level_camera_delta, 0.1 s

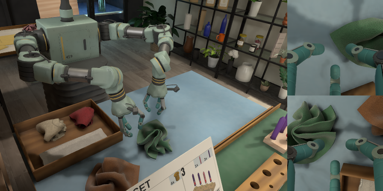R -9 596 669, 38 92 -9, -92 36 -17, 40, tips 0 -28 147, 24 14 147, -24 14 147. L 93 634 862, 0 100 0, 57 0 -82, 40, tips 0 28 147, 25 -14 146, -24 -14 147. Base. Camera 712, 3 54 84, 100 -6 0

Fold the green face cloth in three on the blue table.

R502504501494479500499t500500500i500500500m500500500 L500504500499502499499i500500500m500500500 B500500500
